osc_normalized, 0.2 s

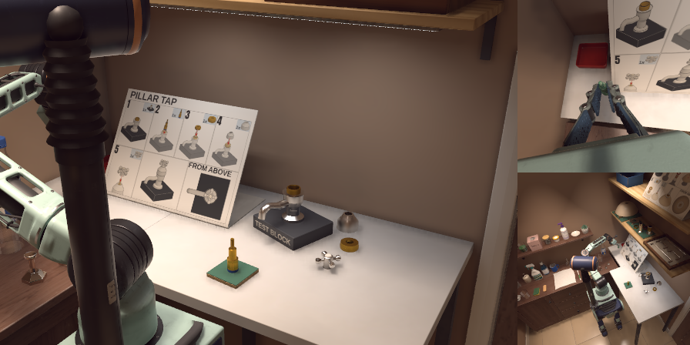R 535 -436 145, 17 -57 -81, -96 -28 0, 16. Base. Camera -587 586 689, 46 -80 -39, -86 -50 0

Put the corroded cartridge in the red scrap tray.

[0.247, -0.123, -0.068, -0.017, 0.000, 0.089, 1.00, 0.000, 0.000, 0.000]
